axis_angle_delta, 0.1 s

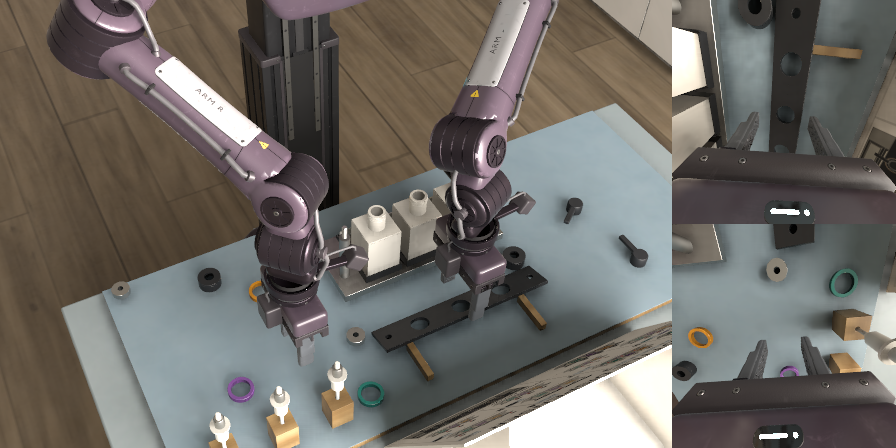R 534 -286 919, 0 0 -100, 100 -1 0, 45. L 556 -32 904, -1 0 -100, 100 0 -1, 66. Base. Camera 1178 -545 1933, -60 30 -74, 45 89 -1

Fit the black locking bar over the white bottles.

right position: 0.0 0.0 0.0
left position: 0.2 -0.1 -2.0; rotation: -0.33 -0.94 0.07 0.4
